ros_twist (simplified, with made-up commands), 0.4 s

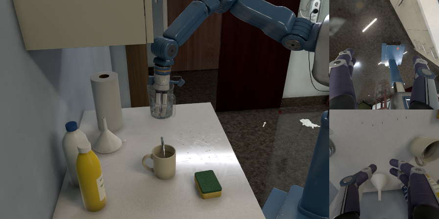R 544 -565 158, 14 -5 -99, 75 66 7, 28, tips 0 -25 146, 12 20 147, -12 20 147. L 547 225 384, 0 0 -100, 0 -100 0, 126, tips 0 75 145, 12 -74 147, -12 -74 147. Camera 1310 17 707, -70 -51 -49, -57 82 -3

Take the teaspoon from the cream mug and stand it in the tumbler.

right_twist: {linear: {x: 0.092, y: 0.085, z: -0.012}, angular: {x: 0.23, y: -0.35, z: -0.54}}
right_gripper: {position: 0.018}
right_thumb: {thumb_x: 0.000, thumb_y: 0.016, thumb_z: 0.003}
right_index: {index_x: 0.000, index_y: 0.003, index_z: 0.003}
right_middle: {middle_x: 0.000, middle_y: 0.003, middle_z: 0.003}
left_twist: {linear: {x: 0.000, y: 0.000, z: 0.000}, angular: {x: 0.00, y: 0.00, z: 0.00}}
left_gripper: {position: 0.126}
left_thumb: {thumb_x: 0.000, thumb_y: 0.000, thumb_z: 0.000}
left_index: {index_x: 0.000, index_y: 0.000, index_z: 0.000}
left_middle: {middle_x: 0.000, middle_y: 0.000, middle_z: 0.000}
